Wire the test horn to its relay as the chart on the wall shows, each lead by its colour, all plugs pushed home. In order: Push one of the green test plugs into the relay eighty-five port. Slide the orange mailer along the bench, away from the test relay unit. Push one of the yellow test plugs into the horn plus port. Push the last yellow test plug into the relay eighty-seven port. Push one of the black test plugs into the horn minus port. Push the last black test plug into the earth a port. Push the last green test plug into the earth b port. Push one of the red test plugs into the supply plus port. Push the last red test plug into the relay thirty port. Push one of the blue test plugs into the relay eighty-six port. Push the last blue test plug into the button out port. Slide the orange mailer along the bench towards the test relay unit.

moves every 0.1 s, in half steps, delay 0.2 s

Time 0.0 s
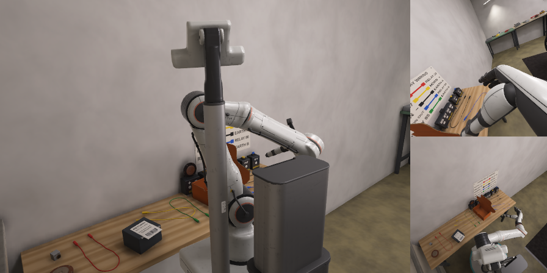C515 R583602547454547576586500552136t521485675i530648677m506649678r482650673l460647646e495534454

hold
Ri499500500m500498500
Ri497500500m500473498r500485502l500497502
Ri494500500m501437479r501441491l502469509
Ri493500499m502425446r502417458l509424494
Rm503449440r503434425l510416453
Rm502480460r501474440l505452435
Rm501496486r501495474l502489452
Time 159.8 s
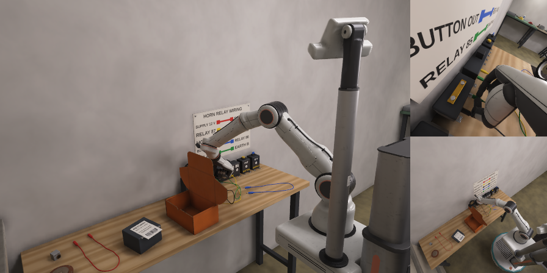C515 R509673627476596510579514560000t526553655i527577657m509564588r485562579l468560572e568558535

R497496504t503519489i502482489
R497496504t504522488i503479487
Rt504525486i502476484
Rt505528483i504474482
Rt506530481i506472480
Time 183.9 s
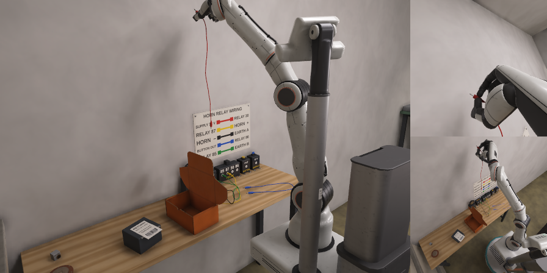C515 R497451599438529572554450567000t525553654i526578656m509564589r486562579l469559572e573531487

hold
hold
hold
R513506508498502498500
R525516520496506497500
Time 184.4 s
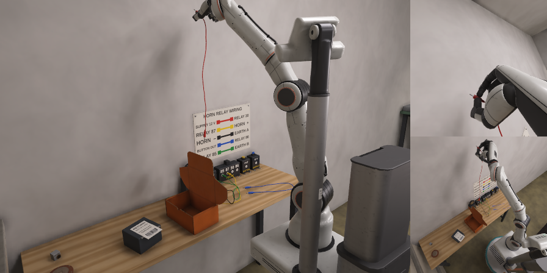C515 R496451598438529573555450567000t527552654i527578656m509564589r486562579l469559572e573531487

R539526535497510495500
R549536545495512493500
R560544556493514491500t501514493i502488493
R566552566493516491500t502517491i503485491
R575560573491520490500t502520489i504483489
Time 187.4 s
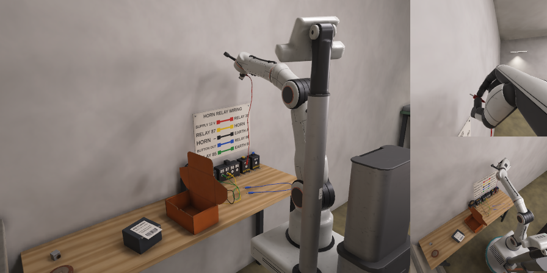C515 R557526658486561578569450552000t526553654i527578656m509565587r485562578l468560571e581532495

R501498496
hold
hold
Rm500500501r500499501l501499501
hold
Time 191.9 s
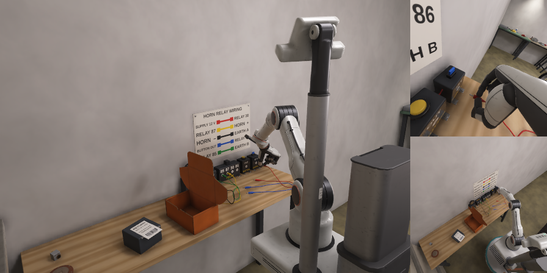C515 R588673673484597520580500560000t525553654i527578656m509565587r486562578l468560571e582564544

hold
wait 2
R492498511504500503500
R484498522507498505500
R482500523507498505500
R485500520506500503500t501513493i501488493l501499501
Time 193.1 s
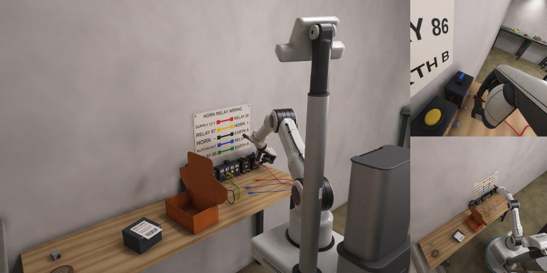C515 R583673680481595525579500561000t525553654i526578656m509565589r486562579l469559572e581569547

R495496505
R495498503
R493498505t502515492i503486492
Rt503518490i504484490m500499500
Rt504521488i504481488
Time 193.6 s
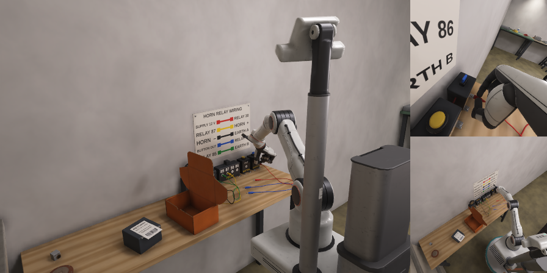C515 R582673681481595525579500561000t524553653i526578656m509565589r486562579l469559572e581570548

R495496503t505524486i505478486
Rt506526484i506476483
Rt506528483i506475482
hold
R496496501
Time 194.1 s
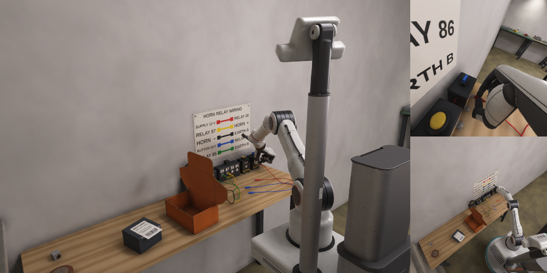C515 R582673682481595525579500561000t523553653i526578656m509564589r486562579l469559572e581571548

R499496496
R503496492
R506496489
R508498487500500500500t505526484i505476484
R506498491t505522487i505480487m500501498r499500498l500501499
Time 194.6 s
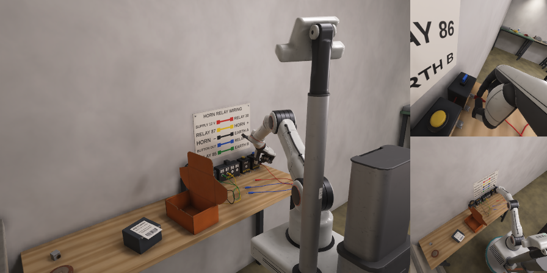C515 R582673681481595525579500561000t524553654i526578656m509564589r486562579l469559572e581570548

Rt504518490i503483490m500501497r499501497l500501498
Rt504514492i503487492m500501497l500501498
Rt503512494i501489494m500501500r500500499
Rm500500502r500500501l501500501
hold
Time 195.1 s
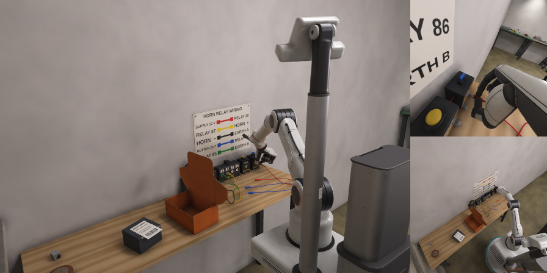C515 R583673680481595525579500561000t525553654i528578656m509565586r485562577l468560570e581568547

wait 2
R501498496
hold
Rt502512493m500499501r500499501l501499501
hold
R500496500498500498500
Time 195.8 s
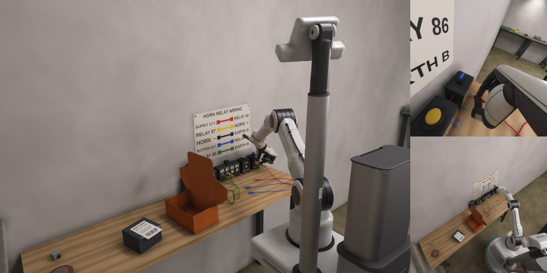C515 R583673679481595525579500561000t525553654i526578656m509565588r485562578l468560571e581568547

R497494504493500495500
R495494503491500494500
R498496502494498497500
R498498502
R497496504500500500500
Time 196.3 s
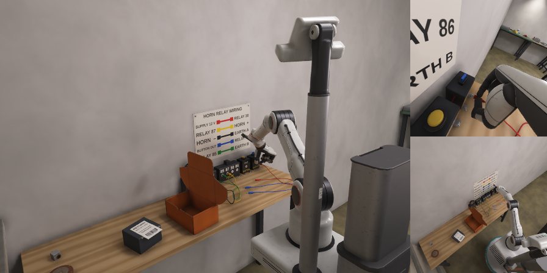C515 R583673680483596521579500561000t525553654i526578656m509564588r486561579l468559572e580570548

R495496505
R495498505
R495498505
R493496505t504516491i503487492
R491498505t504519490i503484490
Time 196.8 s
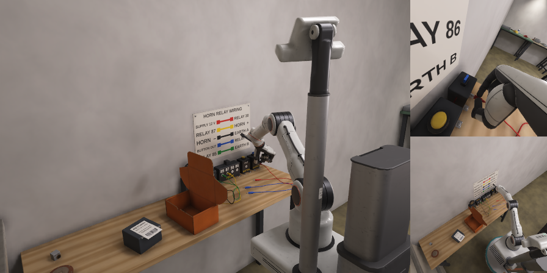C515 R582673681484597520579501561000t524553654i526578656m509564588r486561579l468559572e580572549

R495498503t504521488i504481488
Rt503523486i501476484
Rt505525485i500473481
Rt506522487i504476484
Rt507525484i505474481
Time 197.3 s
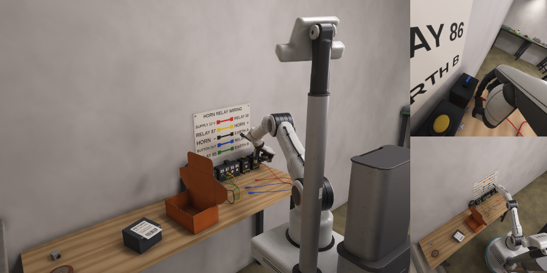C515 R581673683484597520579501561000t523554653i528579657m509564589r486561579l468559572e580574550

Rt507521487i505477485m500501499r500501499
Rt505518489i504481489m500501497r500501497l500501498
Rt503514492i503486492m500501497
Rt502512493i502489494m500500499r499501499l500501499
Rm500500502r499500501l501500501
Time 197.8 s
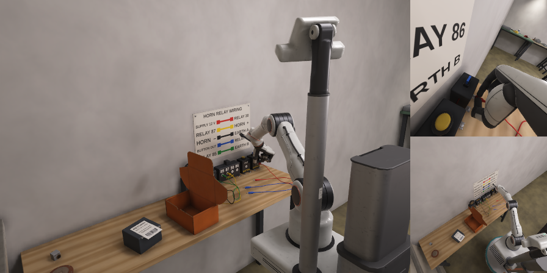C515 R581673683484597520579501562000t526553654i526578657m509565587r486562578l468560571e579574550

R498498498
R496498501
R493498503
R491498503t502514492i502488493m500499501r500500501l501499501
R491498505t502517490i503485491
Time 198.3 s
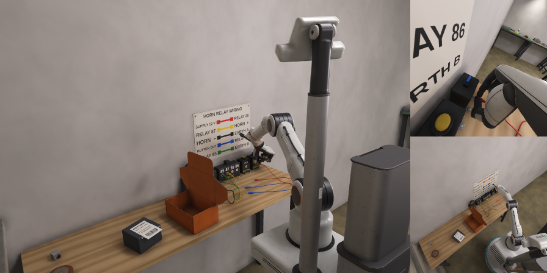C515 R581673683484597520579501561000t526553654i526578656m509565588r485562578l468560571e579574550

R489498506t503520488i504482489
R489498506t504523486i505479487
R489496506t504525484i505477485
R487496508t505528482i506474483
R484496510i506474482
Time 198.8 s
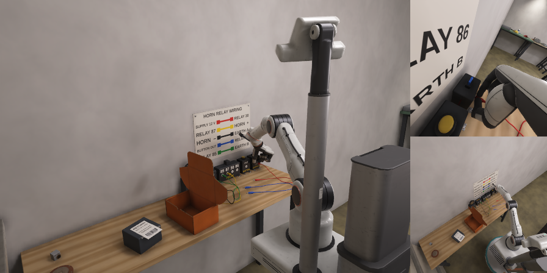C515 R580673684484597520579501561000t525553654i526578656m509564589r485562579l468559572e579575551

hold
hold
hold
R494494499t503515492i503486492
R496494497t500499500i500499500
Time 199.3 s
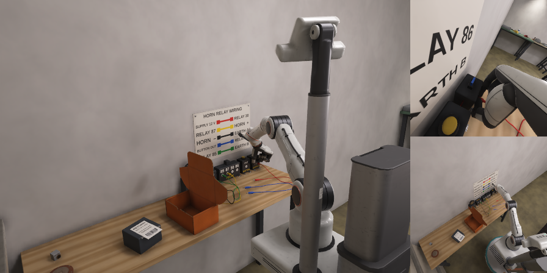C515 R579673685484597520579501561000t525554654i526579657m509564589r485562579l468559572e578577552

R496494497i500501500
Rt500498500i500502500
Rt500498500i500502500
Rt500497500i500502500
Rt500495500i499506499m500498506r500497504l501498505
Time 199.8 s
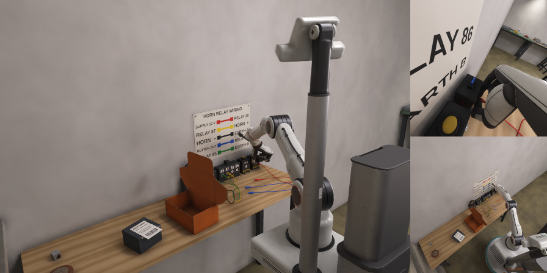C515 R579673685484597520579501561000t525553654i526581657m509564589r485562579l468559572e578576551

Ri499507499m500497510r500498504
Ri499506500m500498511r500497509l501498508
Rt500498501m500500509r500499506l501499505
R501498496m500502505r500500503l500500504
R508500491m500500503r500500503l501500502
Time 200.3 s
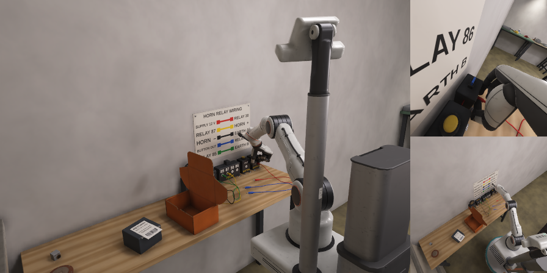C515 R579673685484597520579501561006t524547654i525587656m509561598r486559585l469557578e578576551

R515500484t500501500m500500503r500499505l501499504
R518502479t500504499i500497499m500500501l501499502
R515502480t501509497i502492497m500501497r500500499l501500498
R510500487t500501500i500499500m499500500r500500501l501500500
Rt500504499i500496499m500500499r500500499l501500499
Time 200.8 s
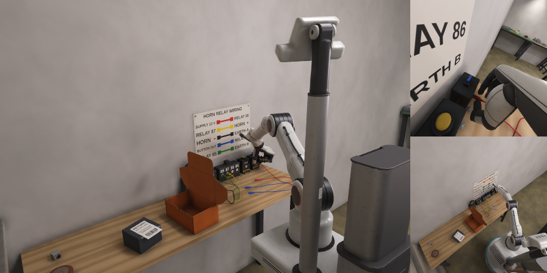C515 R581674682484597520579501561006t524547655i525588656m509561605r486557593l469555584e580573550

R500498498t499495502i499502502m500500503r500500502l500500502
Rt500499501i500499501
Rt500503501i500496501
hold
Rt500505500i501495500
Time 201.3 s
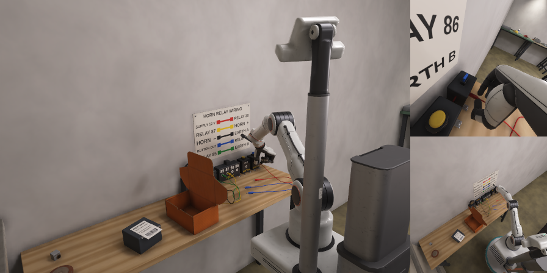C515 R583674681484597520579501562003t524549655i525585657m509561605r486557593l470555584e580572549

Rt500499500i501495500
Ri501495500
Rt501505497i501495497m500500499r500500499l501500499
Rt503518490i503486490m500500496r500500496l501501497
Rt504528484i505477483m500499495l501501496
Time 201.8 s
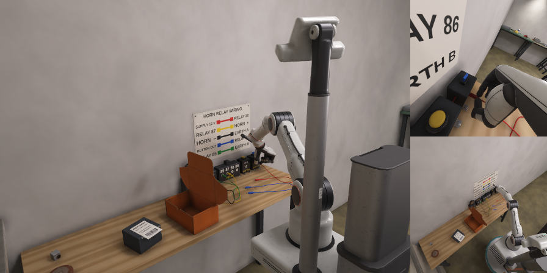C515 R583674681484597520579501561000t524552655i526578657m509562606r486558594l469555584e580572549

Rt505530482i505475482m500500495r500500496l501501496
Rt505530481i505473481m500500495r500500496l501501497
Rt505528483i506474483m500500496r500501496l501501497
Rt504525485i505476485m500500496r500501496l500501497
Rt504526484i505476484m500500496r500501496l500500497
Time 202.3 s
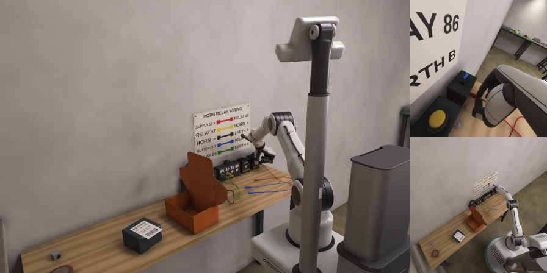C515 R583674681484597520579501561000t524555654i526578656m509562599r486558588l470557579e580572549

Rt505529482i506473481m500500496r500501496l500501497
Rt505531481i506472480m500500496r500501496l500501497
R496496499m500501497l500501497
R494494501t505531480m500502498r499502498l500501498
R491494503
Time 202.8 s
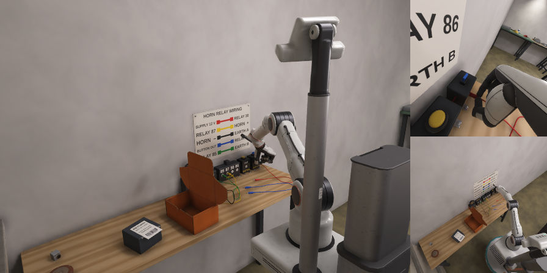C515 R583674681484597520579501561000t524556655i526577657m509562592r486559582l469559574e580572549

R491494505
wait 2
R489492506
R487492506
R485490508
R484490510
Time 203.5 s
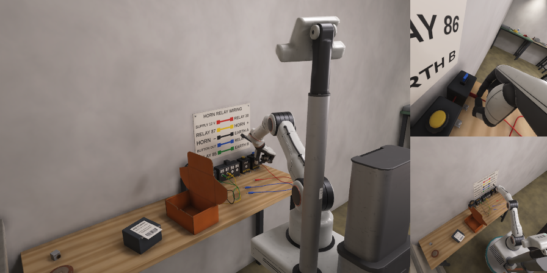C515 R582674681484597520579501561000t524556655i526578657m509563590r486561580l469560572e580572549

hold
hold
R491492507
R495492503
R498492500500498498500
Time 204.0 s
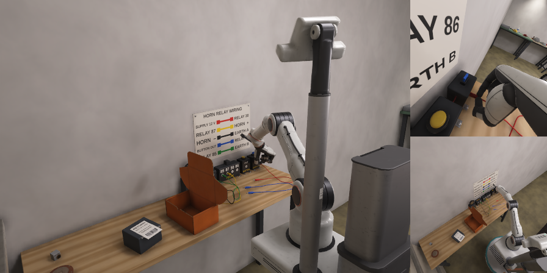C515 R582674681484597520580501561000t524556655i526578657m509563590r486561580l469560572e580573549

R498492498
R496492497
hold
hold
R500496498500500500500i507470479m500501499r500501499
hold
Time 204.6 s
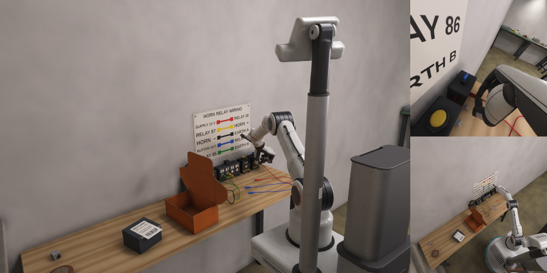C515 R582674681484597520579501561000t524557655i526578657m509563590r486561580l469560572e580572549

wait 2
Rt505529481i506472480m500499501r500500501l500500501
Rt503517488i504484488m500497504r500499502l501498503
Rt501498497i500501496m500496508r500497509l502496509
Rt500489500i499510499m499499513l501498506
Rt500488501i499512501m499501511l500499504
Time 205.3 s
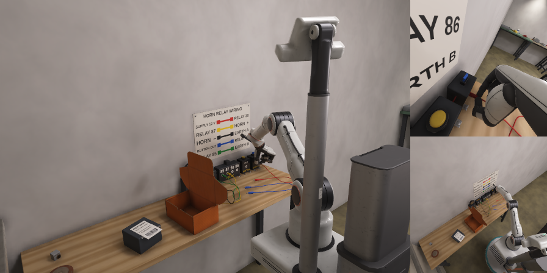C515 R582674681484597519579501561000t524556655i526578657m509563591r486561581l469559573e580572549

Rt500490501r500500503l500500502
Rt500497500i500502501m500501503r500500503l500500502
Rr500500503l501500502
R501496496t500501500m500500501r500500503l501500502
R501490494r500499502l501500502
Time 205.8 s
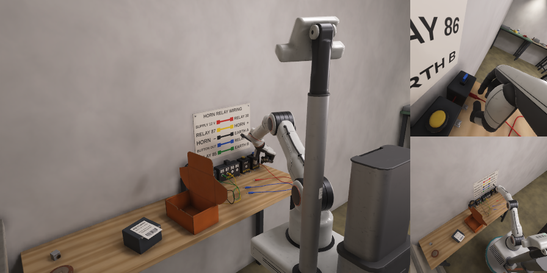C515 R583673680484597520579501561011t525544655i525590657m509562605r486558590l469556581e580572549

R503482492r500499502l500500502
R506476491
R506470487500496500500
R510460479500490502500
R512456474499480506500
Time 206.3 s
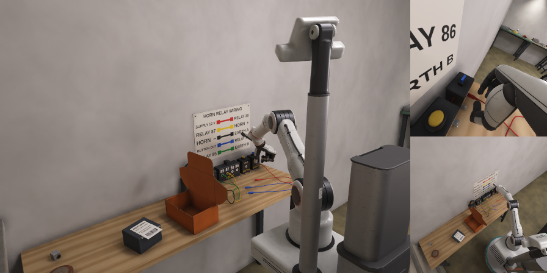C515 R583670679484597520579501561010t524545655i525589657m509562605r486557594l469556584e580569548

R507468473499468508500
R502482474499462508500
R498490475499462506500
R496492475501466504500
R494496473501470504500
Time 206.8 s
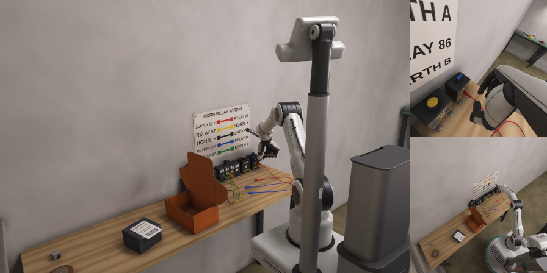C515 R584662673477596515564504577010t524545655i525589657m509562605r486557594l469556584e586559540

R495498471502472502500
R493500470500474500500
R493500470500474500500
R493502470500476500500
R491504470500476500500
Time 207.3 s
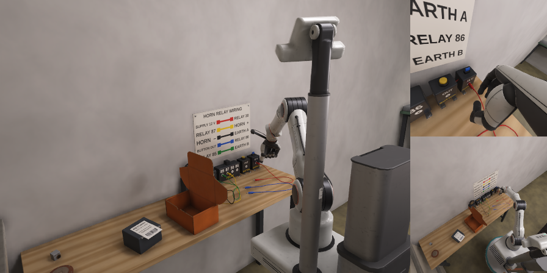C515 R583662666473596508539503592010t524545655i525589657m509562605r486557594l469556584e590554536

R489506468500476500500
R493510468500476500500
R493510466500476500500
R494512465500476500500
R492514462500476502500
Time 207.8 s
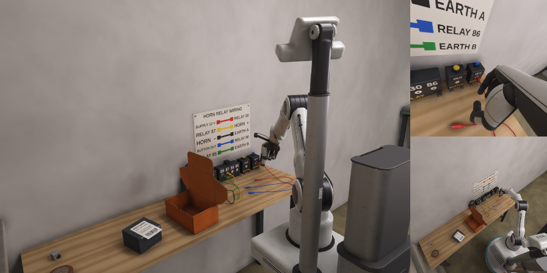C515 R581664657473596502517503599010t524545655i525589657m509562605r486557594l469556584e592552533

R494516461500474502500
R497516459501472504500
R496518461501474504500
R493522468503478505500
R490528474501484504500
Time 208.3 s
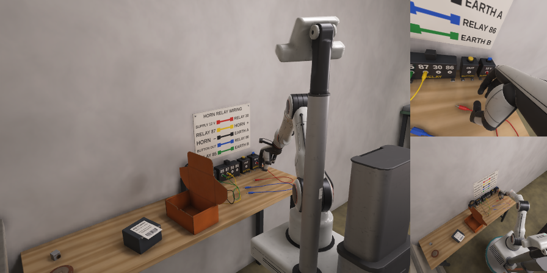C515 R579668647473596496493502600010t524545655i525589657m509562605r486557594l469556584e595550531

R491532482502490502500
R491530490
R495516495500498502500
hold
hold
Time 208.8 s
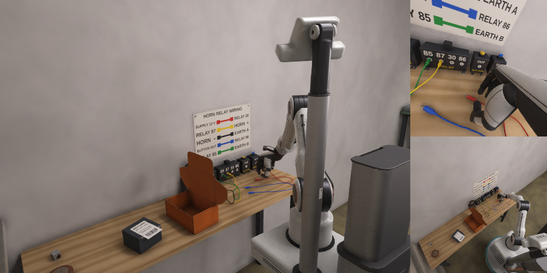C515 R577676642471596495480499598010t524545655i525589657m509562605r486557594l469556584e596553533

hold
R494504497
R490508498
R488512500500502498500
R488510500
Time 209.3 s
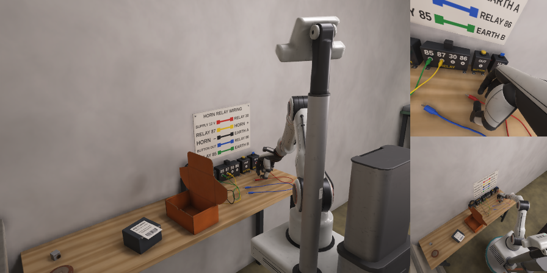C515 R576678642471595494479500598010t524545655i525589657m509562605r486557594l469556584e596553534

R488510500
R488510500
R492512499
R498514498
R500512498
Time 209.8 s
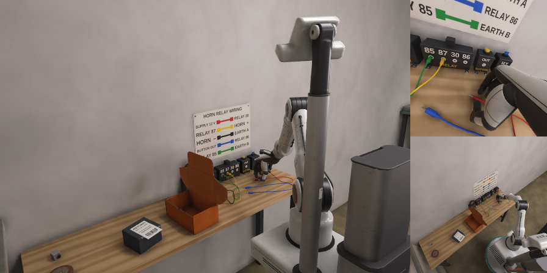C515 R572681642471596494480500598010t524545655i525589657m509562605r486557594l469556584e595555536

R500508498
R500504498
Ri499500500
hold
Rt500502500i500497500
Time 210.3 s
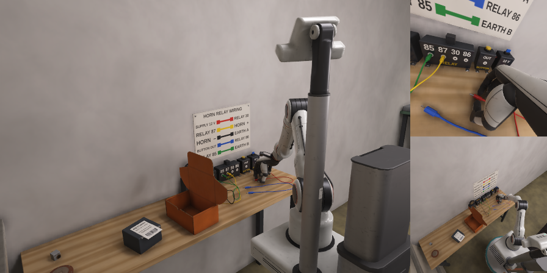C515 R572684642471596495480500598009t525545655i525588657m509562605r486557594l469556584e595556537

Rt500505500i501495500
hold
Ri500495500
Rt499502500i500495500
Rt499502500i500495500
Rt499503500i500495500
